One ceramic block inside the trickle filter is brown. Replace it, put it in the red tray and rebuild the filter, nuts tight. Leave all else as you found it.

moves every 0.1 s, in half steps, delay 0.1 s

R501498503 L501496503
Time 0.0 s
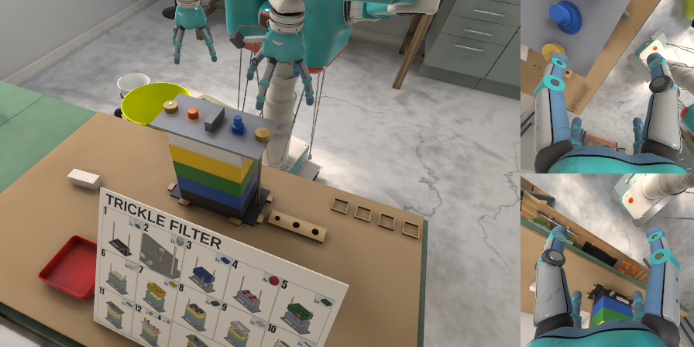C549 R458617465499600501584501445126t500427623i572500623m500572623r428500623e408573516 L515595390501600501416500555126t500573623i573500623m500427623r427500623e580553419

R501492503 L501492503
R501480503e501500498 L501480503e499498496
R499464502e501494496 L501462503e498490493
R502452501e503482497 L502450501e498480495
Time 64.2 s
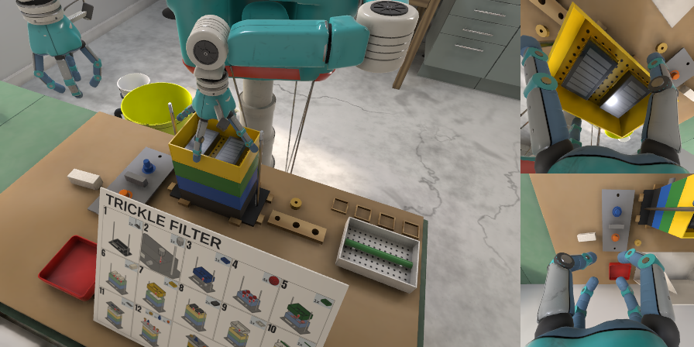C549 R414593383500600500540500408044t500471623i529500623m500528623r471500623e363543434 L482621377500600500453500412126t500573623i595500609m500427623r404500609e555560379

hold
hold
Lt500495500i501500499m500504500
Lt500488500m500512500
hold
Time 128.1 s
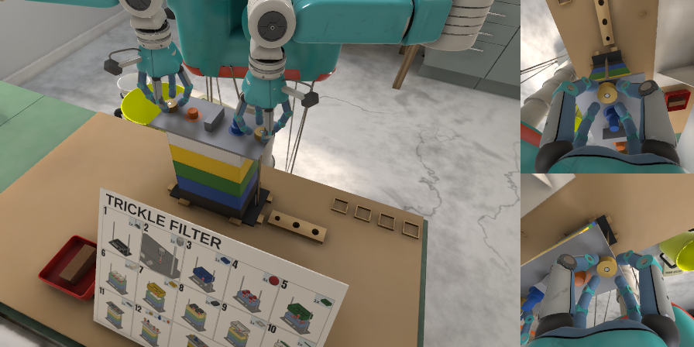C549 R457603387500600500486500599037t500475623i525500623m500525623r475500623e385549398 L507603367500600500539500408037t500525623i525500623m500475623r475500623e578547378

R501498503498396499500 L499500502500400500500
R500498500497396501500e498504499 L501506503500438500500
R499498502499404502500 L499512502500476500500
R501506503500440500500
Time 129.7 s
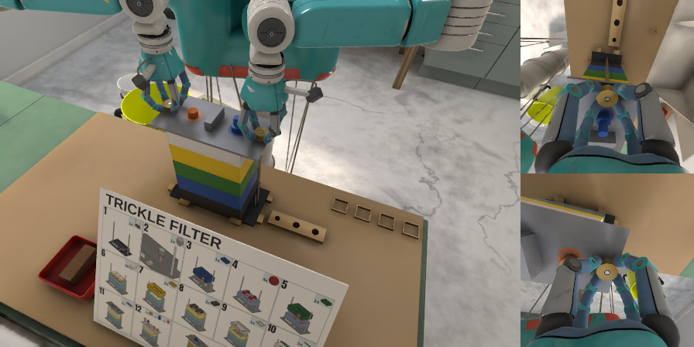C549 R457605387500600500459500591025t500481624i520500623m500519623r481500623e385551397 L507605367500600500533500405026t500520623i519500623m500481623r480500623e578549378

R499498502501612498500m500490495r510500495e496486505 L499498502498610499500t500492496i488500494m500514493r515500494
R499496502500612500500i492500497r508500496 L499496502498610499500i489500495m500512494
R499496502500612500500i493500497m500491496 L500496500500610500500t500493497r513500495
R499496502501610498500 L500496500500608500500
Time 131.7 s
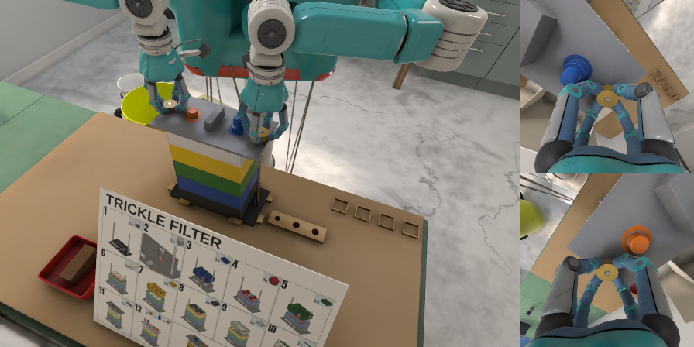C549 R457606386500600500452500412023t500482622i519500622m500518623r482500622e386541399 L507606367500600500549500587024t500519622i519500622m500482623r482500623e578556377

R501496503501612498500 L501496503499610497500
R501496503501604498500 L501496503501602498500
R501496503500566500500 L501496503500564500500
R501496503500524500500
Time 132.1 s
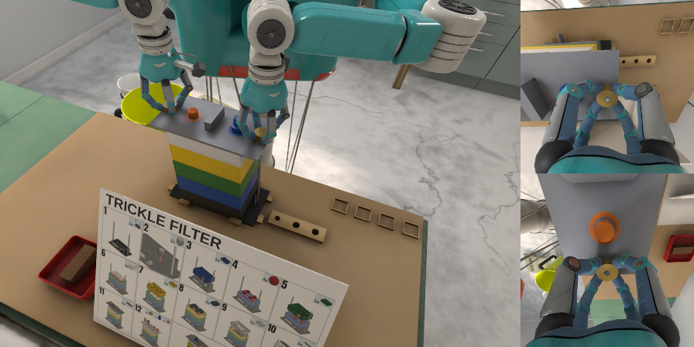C549 R457606387500600500404500473023t500482623i519500622m500518623r482500622e386539399 L507606367500600500596500528024t500519622i519500622m500482623r482500623e578557377

hold
L501496503500500500500
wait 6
R501486503t500504498i495500498m500493497r506500498 L501486503t500498499i496500498m500504498r504500498
R501478503500492500500t500501500i499500500m500499500r501500500 L501478503500494500500t500501500i499500500m500501500r501500500
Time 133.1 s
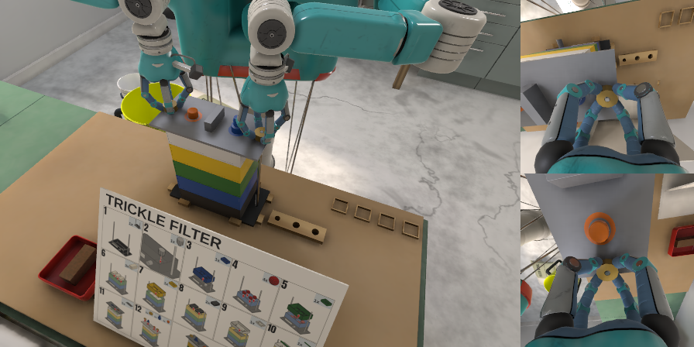C549 R457606387500600500403500474023t500482622i519500622m500518623r482500622e386539399 L507606367500600500597500526024t500519622i519500622m500482623r482500623e578557377

R501478503498458499500t500499500i501500500m500502500r499500500 L501480503500454500500t500501500i501500500m500499500r499500500
R501486503497420501500t500497500i503500500m500503500r498500500e499496502 L501488504500414500500t500503500i502500500m500497500r497500500
R501496503499400502500t500495500i505500500m500504500r496500500 L501496503500394500500t500504500i504500500m500494500r494500500
R500498500499396502500m500505500r495500500 L500498500499390502500i505500500r494500500
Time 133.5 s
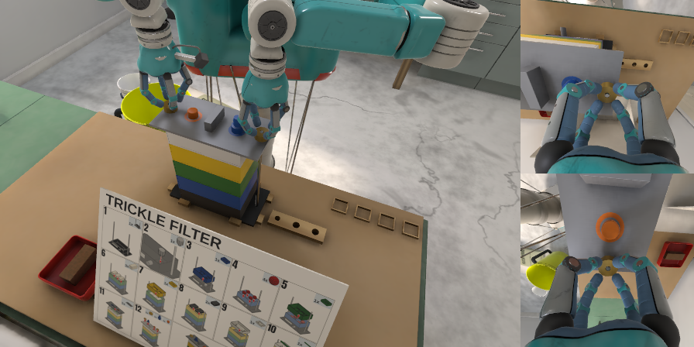C549 R457603387500600500416500446026t500480623i520500622m500520623r481500623e386538400 L507603367500600500583500556026t500521622i520500623m500481623r481500623e578555377

R499498502500396500500t500497500m500504500r495500500 L499498502499390502500t500503500m500496500
R499498504500396500500i502500501 L501498504502390501500t500502501
R499498502499396502500 L501498503502390501500i501500501
R499498502497394501500t500499500e501506498 L500498500500390500500
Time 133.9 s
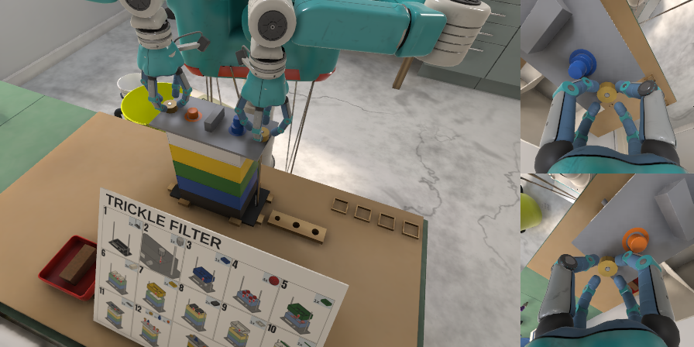C549 R457603387500600500487500401035t500476623i524500623m500524623r476500623e386542399 L507603367500600500505500600036t500525623i524500623m500476623r475500623e578554377

R501498503498396499500 L499498502499390502500
R501498503500396500500 L499496504499390502500
R501498503499396502500 L501498503500390500500
R499498502499398502500 L500498500502392501500
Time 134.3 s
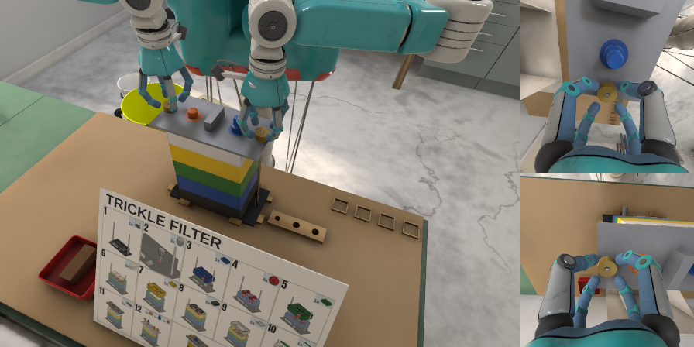C549 R457603387500600500561500421036t500475623i525500623m500525623r475500623e386544399 L507603367500600500431500572037t500525623i525500623m500475623r475500623e578552377

R499498502499396502500e496508499 L499498502501390503500
R499496502498396499500 L499496502499390502500
R499496502498396499500 L501496503500390500500
R499498502499396502500 L499496502500390500500
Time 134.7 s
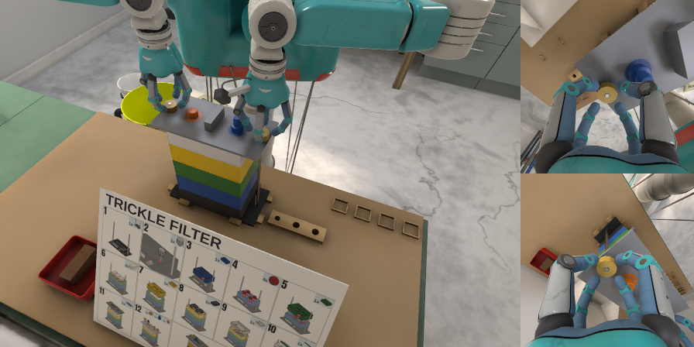C549 R457603387501600500599499486036t500475623i525500623m500525623r475500623e385546398 L507603367500600500400500498037t500525623i525500623m500475623r475500623e579550378

R499498502499396502500e503504497 L499498502500390500500
R502496501497396501500 L501498503499390502500
R501496503498396499500 L501496503499390502500
R499498502500396500500 L499496502502390501500
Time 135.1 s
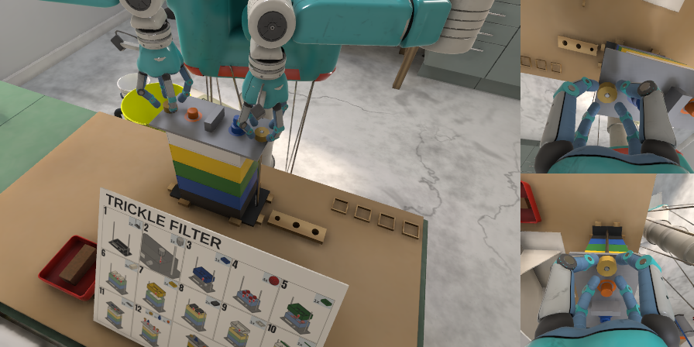C549 R457603387500600500580500560036t500475623i525500623m500525623r475500623e385548398 L507603367500600500433500426037t500525623i525500623m500475623r475500623e579548378

R499498502499396502500 L499498502502390501500
R499498502497396501500 L499498502500392500500
R501498503497396501500e501508498 L501496503500390500500
R499498502500398500500 L499496502499390502500
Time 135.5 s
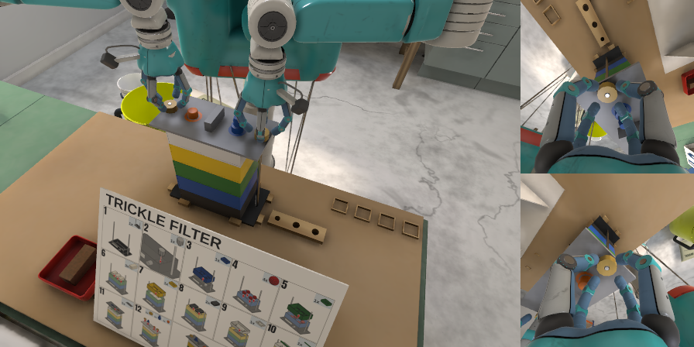C549 R457603387500600500524500597036t500475623i525500623m500525623r475500623e385550397 L507603367500600500499500400037t500525623i525500623m500475623r475500623e578547378

R499498502500396500500 L499498502499390502500
R499498502499396502500 L499500502502398501500
R499496502497396501500e503502499 L499506502502438501500
R501498503498404499500 L499512502500478500500
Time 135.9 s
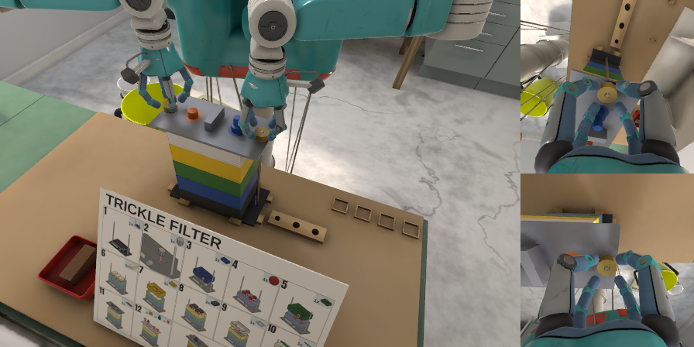C549 R457603387500600500442500581036t500475623i525500623m500525623r475500623e385552397 L507603367500600500575500434037t500525623i525500623m500475623r475500623e578544379

R501506503500440500500 L501510503
R499512502500478500500
R500508500
hold
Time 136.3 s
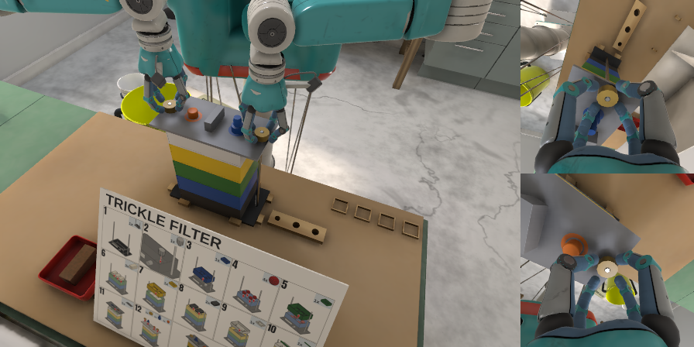C549 R457605387500600500416500554036t500475623i525500623m500525623r475500623e385554397 L507605367500600500578500437037t500525623i525500623m500475623r475500623e578545378

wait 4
L499498502
hold
hold
R499498502500502500500t500504500i494500500m500495500r505500500 L497498501500502500500t500495500i494500500m500504501r504500501
R499498502500504500500 L497498501500504500500
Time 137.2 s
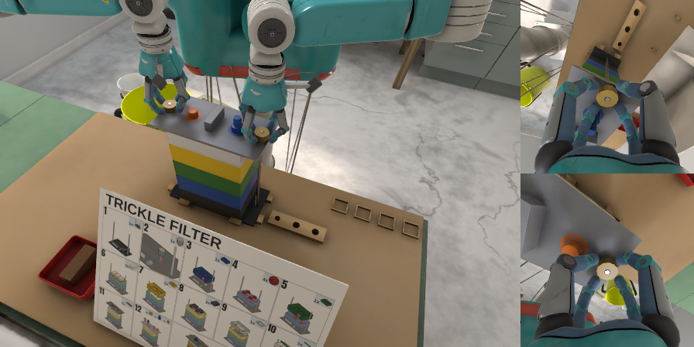C549 R457605387500600500416500554036t500475623i525500623m500525623r475500623e385554397 L507605367500600500578500437037t500525623i525500623m500475623r475500623e578545378

R499498502500506500500t500504500i494500500m500495500 L499498502500504500500t500495500i494500500m500505500r505500500
R499498502500512500500t500504500i495500500m500495500r505500500 L501496503500512500500t500495500i495500500m500506500r506500500
R501498503500548500500t500504500i499500499r504500500 L499496502500548500500t500496499i494500498m500505498r505500498
R501498503500588500500t500501500i496500498m500497499r502500499 L499498502498586499500t500496497i493500496m500505497r506500497
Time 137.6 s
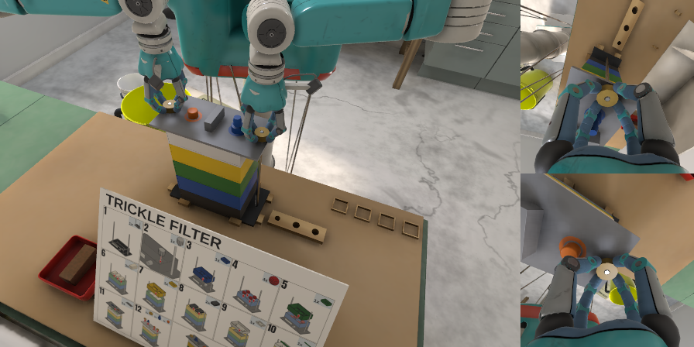C549 R457605386500600500422500562026t500480623i520500624m500520624r480500623e385554397 L507605367500600500571500430027t500521624i520500624m500480624r480500624e578545378

R499498502500608500500t500504498i490500496m500492496r507500497 L500498500498606499500t500495497i492500496m500506497r507500497
R499498502501612498500t500505497i488500495m500490495r508500496 L500498500498610499500t500494497i491500496m500507497r507500497
R501498503501612498500m500491496e501484503 L500496500500610500500i490500496m500507497r508500497
R501496503503612499500i490500496 L500496500500608500500t500493497i489500495m500509496r509500496
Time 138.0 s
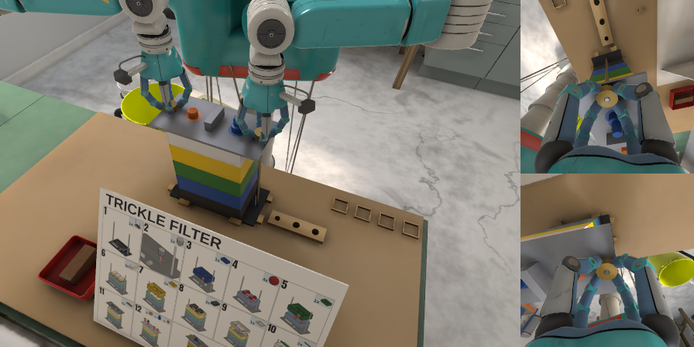C549 R457605387500600500500500600024t500481623i519500623m500518623r481500623e385552397 L507606367500600500492500400025t500520623i520500623m500481623r481500623e578548378

R499496502503612499500 L500496500498608499500i487500494m500510496r510500495
R499496502500612500500 L499496502498610499500t500492497i486500494m500511495r511500495
R499496502500610500500 L497496501498610499500
R499496502500612500500 L498496499498610499500r511500495
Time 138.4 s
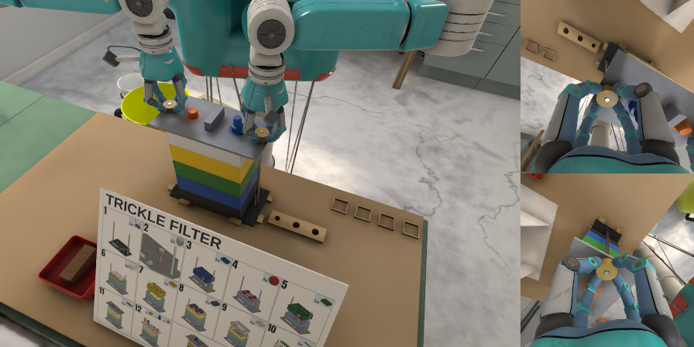C549 R457605387500600500574500567024t500481622i518500623m500518623r481500623e385550397 L507606367500600500422500438024t500519623i519500623m500481622r481500623e578551378

R499496502501612498500 L497496501498608499500t500493497i488500495m500510496r510500496
R499496502501612498500 L497496501500610500500i487500494m500511495r511500495
R499496502503612499500e501486503 L497496501500610500500
R499496502503610499500 L497496501498610499500
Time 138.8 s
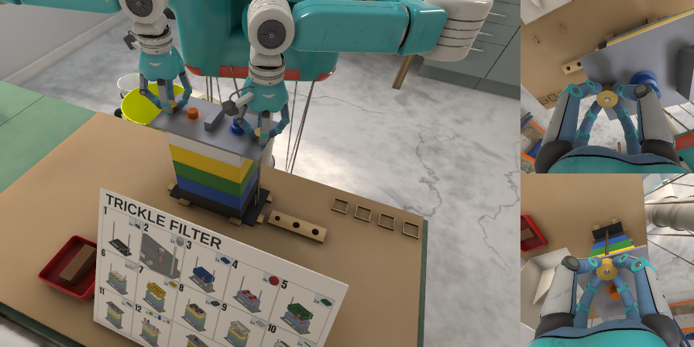C549 R457605386500600500600500491024t500481622i518500623m500518623r481500623e385548398 L507606367500600500401500514024t500519623i519500623m500481622r481500623e578552377

R499496502500612500500 L497496501498610499500t500492496
R499496502500612500500 L497496501500608500500
R499496502501612498500t500505498m500491496r509500496 L497496501500608500500
R499496502501610498500 L497496501498610499500
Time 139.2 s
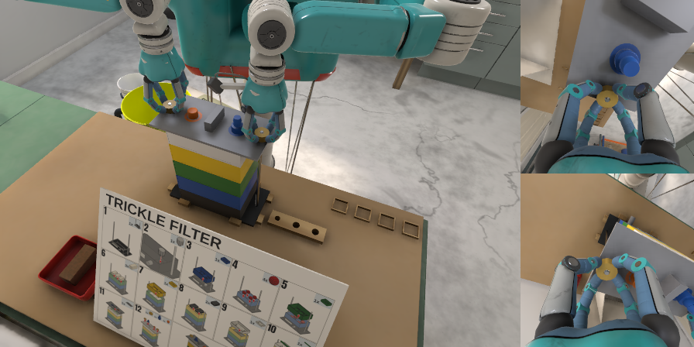C549 R457605386500600500560500420024t500481622i518500623m500518623r481500623e385546398 L507606367500600500442500582024t500519623i519500623m500481622r481500623e578554377

R499496504500610500500e501486503 L497496501498610499500
R501496504500612500500 L499496502498610499500
R501496503501612498500 L499496502500610500500
R501496503501612498500m500490496r510500496 L497496501500608500500
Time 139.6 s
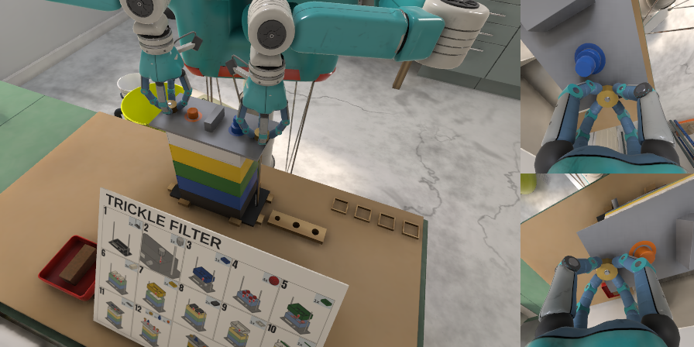C549 R457605386500600500481500402024t500481622i518500623m500518623r481500623e386544398 L507606367500600500521500598024t500519623i519500623m500482622r481500623e578555377

R501496504501612498500t500506497i488500494m500489494r511500495 L499496502498608499500t500493497i488500494m500509496r510500495
R501496504501612498500t500505498i489500496m500490496r510500496e503486503 L499496502498610499500t500492497i487500494m500510496r511500495
R501496503501610498500t500506498i488500495m500489495r511500495 L499496502498610499500
R501496503501604498500t500507497i487500494m500488494r512500494 L499496502500602500500t500493497i488500495m500509497r510500496
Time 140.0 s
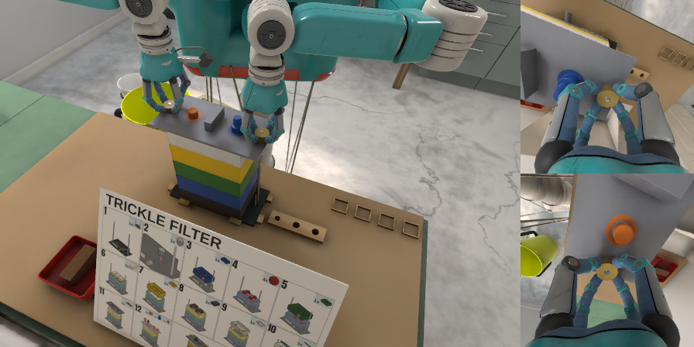C549 R457606386500600500421500439024t500481622i519500623m500518623r481500622e386542399 L507606367500600500579500561024t500520623i519500623m500482622r481500623e578556377

R501496503500566500500m500487494 L499496502500566500500t500492496i487500494m500510496r511500495
R501496503500524500500 Lt500495497i491500495m500506497r507500497
L499496502498504499500t500493497i489500495m500507496r508500496
Li488500494m500508496r510500496
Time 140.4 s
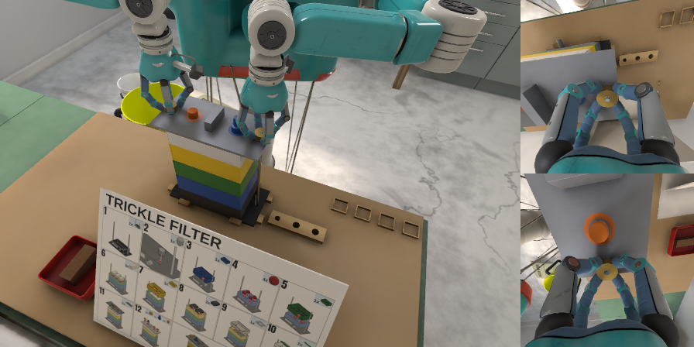C549 R457606386500600500403500475024t500481622i518500623m500518623r482500622e386541399 L507606367500600500597500526025t500520622i519500623m500482623r481500623e578557377

Rt500505498i490500496m500490496r509500497 L499494502t500495498i492500497m500505498r506500498
R501486503t500502499i496500499m500497499r503500499 L499486502t500498499i497500499m500502499r502500499
R501478503500492500500t500499500i501500500m500501500r499500500 L499478502500492500500t500501500i501500500m500499500r499500500
R501480503500456500500t500498500i502500500m500502500r498500500 L499478502500456500500t500502500i502500500m500498500r498500500
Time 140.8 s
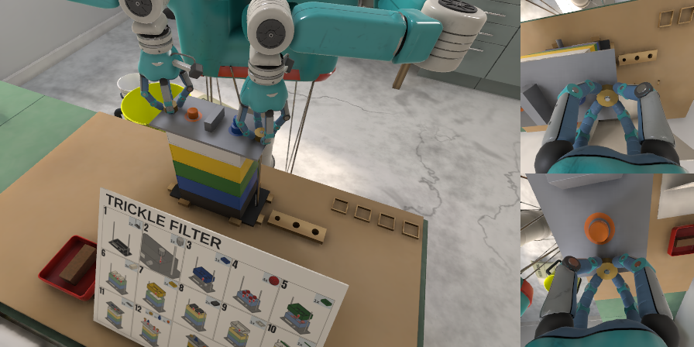C549 R457605386500600500403500474025t500481623i519500624m500519623r481500623e386541399 L506605367500600500596500526026t500521623i520500623m500481622r480500623e578556377

R501490504500418500500t500496500i503500499m500503499r497500499 L501488503500416500500t500503500i503500500m500496501r497500500
R499498502499400502500t500496500i506500500m500506500r495500500e499506497 L501498503502396501500i505500500m500495501r495500500
R500498500497396501500t500497500 L500500500501394503500m500495500
R499498502498396499500t500498501i504500500r497500501 L501498503499394502500t500501500m500497500
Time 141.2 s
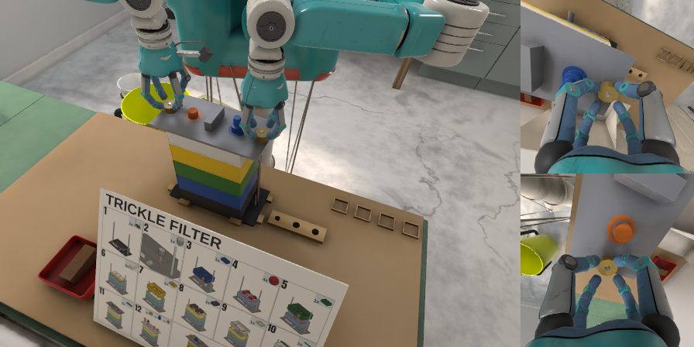C549 R457603386500600500443500418033t500477622i523500623m500523623r477500622e386541399 L506603367500600500556500583034t500524623i524500623m500477623r477500623e578554377

R499498504500396500500 L501496503500394500500t500501500m500498500
R499498502499396502500 L499496502500394500500
R500498500499396502500t500499500 L499498502500394500500
R500498500499396502500e501504498 L501498503501394503500
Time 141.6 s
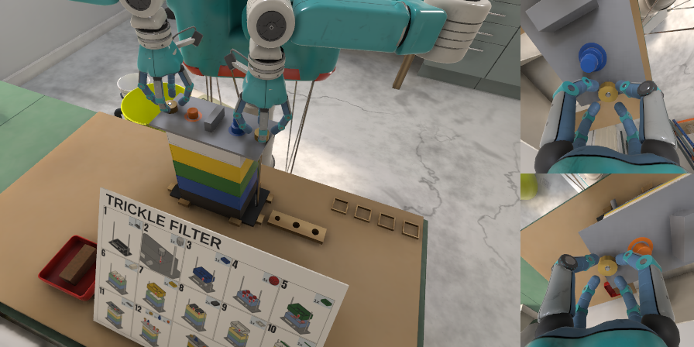C549 R457603386500600500517500401036t500475623i525500623m500525623r475500623e386545398 L507603367500600500480500598036t500525623i525500623m500475623r475500623e578552377

R499498502498398499500 L499498502501394503500
R501496503498396499500 L499498502500394500500
R499498502499396502500 L499498502500394500500
R499498502499396502500 L499496502499394502500
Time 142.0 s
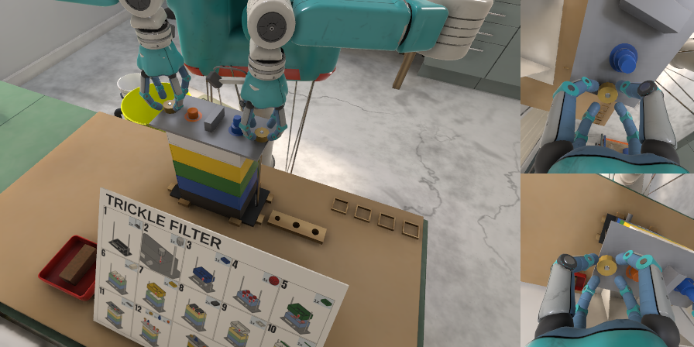C549 R457603386500600500581500441037t500475623i525500623m500525623r475500623e385546398 L506603367500600500416500554036t500525623i525500623m500475623r475500623e578551377

R501498503499396502500 L501496503499392502500
R501496503497396501500 L501498503502394501500
R499498502498396499500e497506501 L499498502502394501500
R499498502500396500500 L499496502500394500500
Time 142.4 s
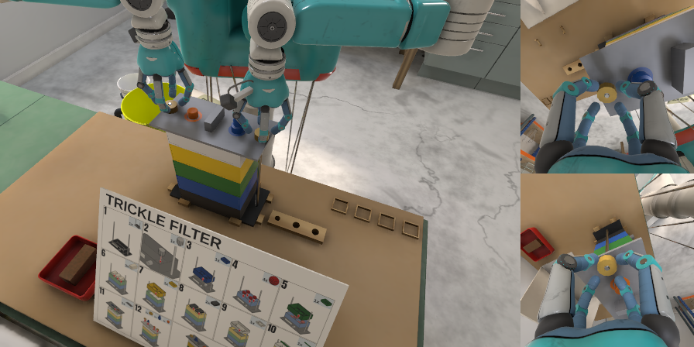C549 R457603386500600500599500515037t500475623i525500623m500525623r475500623e385549398 L506603367500600500402500478036t500525623i525500623m500475623r475500623e578550378

R499496502499396502500 L501496503500394500500
R501496503499396502500 L501498503499394502500
R501498503499396502500 L499498502499392502500
R499498502498396499500e497506501 L499496502500394500500
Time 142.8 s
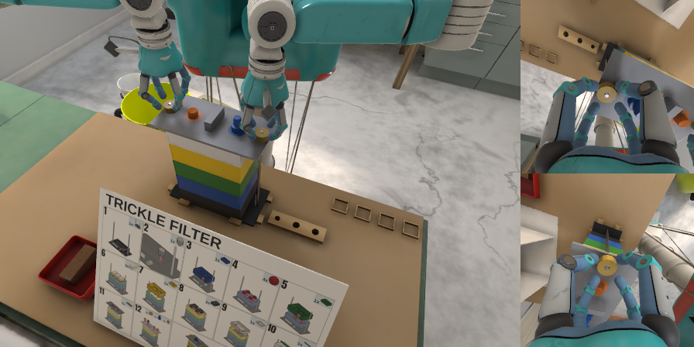C549 R457603387500600500567500574037t500475623i525500623m500525623r475500623e385550397 L507603367500600500440500420036t500525623i525500623m500475623r475500623e578548378

R499498502498396499500 L499496502502394501500
R499498502499398502500 L499498502501394503500
R499498502499396502500 L499498502500394500500e499482504
R499498502500396500500 L501498503500394500500
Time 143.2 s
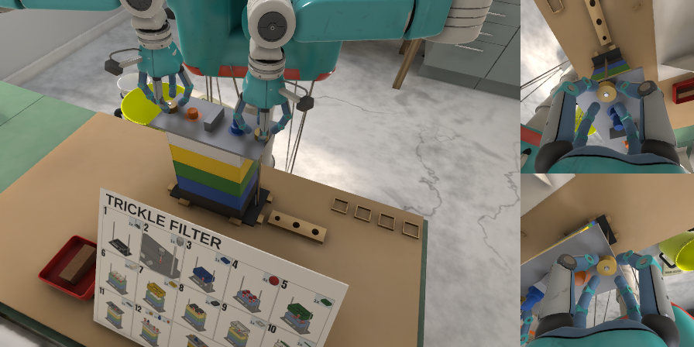C549 R457603386500600500496500600037t500475623i525500623m500525623r475500623e385552397 L506603367500600500514500401036t500525623i525500623m500475623r476500623e578546378

R499496502498396499500 L499498502500394500500
R501496503498396499500 L499496502502394501500
R501500503499404502500e503506497 L499496502501394503500
R499508502499440502500 L499496502499392502500
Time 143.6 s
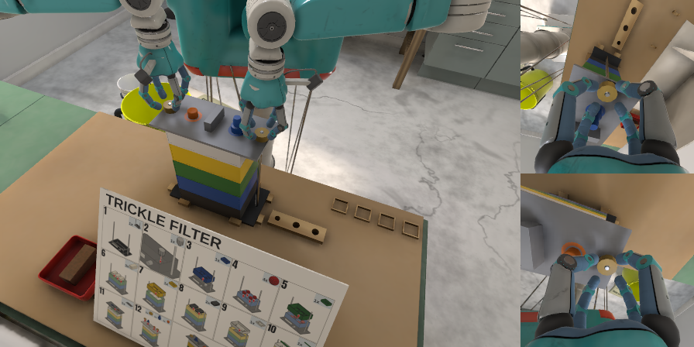C549 R457603387500600500422500562037t500475623i525500623m500525623r475500623e385555396 L506603367500600500587500450036t500525623i525500623m500475623r476500623e578541379

R499514502500478500500 L501500503500402500500
R499510502 L499508502500438500500e495490502
L499514502500478500500e495492502
L501510503
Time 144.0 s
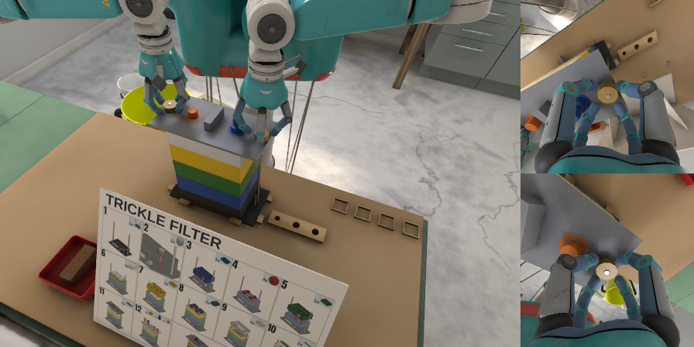C549 R457606387500600500416500554037t500475623i525500623m500525623r475500623e385556396 L506605367500600500600500495036t500525623i525500623m500475623r476500623e577539380

hold
hold
hold
R501498503498502499500t500505500i495500500m500495500r505500500 L500498500500502500500t500495500i495500500m500504500r504500500
R501498503500504500500 L500498500500504500500
